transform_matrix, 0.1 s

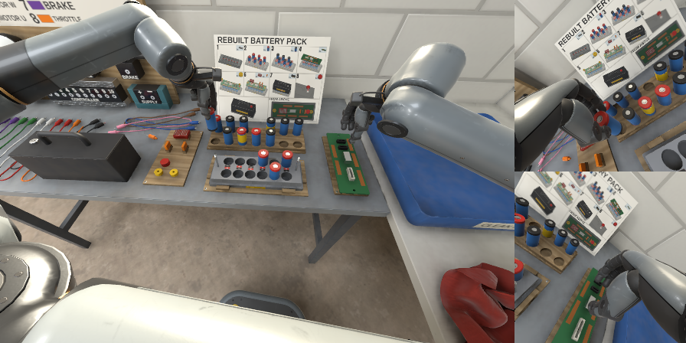R 560 -172 163, 0 -1 -100, 100 9 0, 37, tips 17 20 123, 26 73 125, 6 74 125, -13 40 67. L 587 231 167, 0 0 -100, -100 -9 0, 24, tips 17 -26 124, 25 -67 125, 6 -67 124, -13 -42 57. Base. Head 9 52. Camera 125 12 496, 61 10 -78, 16 -99 0
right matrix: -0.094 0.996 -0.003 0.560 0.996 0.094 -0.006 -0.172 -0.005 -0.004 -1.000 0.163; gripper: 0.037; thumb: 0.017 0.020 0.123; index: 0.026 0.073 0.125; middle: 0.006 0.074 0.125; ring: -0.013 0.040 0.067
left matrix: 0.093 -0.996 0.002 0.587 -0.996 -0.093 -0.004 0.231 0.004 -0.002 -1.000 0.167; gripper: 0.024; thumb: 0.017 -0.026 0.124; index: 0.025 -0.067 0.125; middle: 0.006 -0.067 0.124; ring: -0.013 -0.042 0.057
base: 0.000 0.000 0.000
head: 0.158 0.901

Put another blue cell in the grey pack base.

right matrix: -0.092 0.996 -0.003 0.559 0.996 0.092 -0.008 -0.172 -0.007 -0.004 -1.000 0.163; thumb: 0.017 0.021 0.123; index: 0.026 0.073 0.124; middle: 0.006 0.073 0.125
left matrix: 0.092 -0.996 -0.003 0.544 -0.996 -0.092 -0.003 0.207 0.003 0.003 -1.000 0.169; gripper: 0.010; thumb: 0.019 -0.041 0.120; index: 0.024 -0.060 0.123; middle: 0.006 -0.061 0.122
